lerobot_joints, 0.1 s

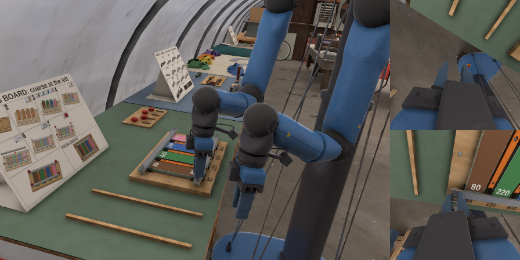R joints -40 18 89 0 -107 49, 435 80 71, 0 0 -100, -15 -99 0, 15. L joints 14 -3 120 0 -113 -27, 401 297 94, 6 2 -100, -21 -98 -3, 32. Torso joints 709. Base. Camera 713 822 530, -30 -87 -38, -95 29 9
{"right_j1.pos": -39.8, "right_j2.pos": 18.0, "right_j3.pos": 88.6, "right_j4.pos": 0.0, "right_j5.pos": -106.5, "right_j6.pos": 48.6, "right_grip.pos": 16, "left_j1.pos": 14.3, "left_j2.pos": -3.2, "left_j3.pos": 119.8, "left_j4.pos": 0.0, "left_j5.pos": -113.0, "left_j6.pos": -26.6, "left_grip.pos": 34, "t1.pos": 708.7, "forward.pos": 0.0, "left.pos": 0.0, "turn_left.pos": 0.0}

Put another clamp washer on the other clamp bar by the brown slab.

{"right_j1.pos": -39.7, "right_j2.pos": 17.9, "right_j3.pos": 88.3, "right_j4.pos": 0.1, "right_j5.pos": -106.2, "right_j6.pos": 48.5, "right_grip.pos": 0, "left_j1.pos": 14.2, "left_j2.pos": -3.2, "left_j3.pos": 119.8, "left_j4.pos": 0.0, "left_j5.pos": -113.0, "left_j6.pos": -26.6, "left_grip.pos": 34, "t1.pos": 708.7, "forward.pos": 0.1, "left.pos": 0.0, "turn_left.pos": 0.0}
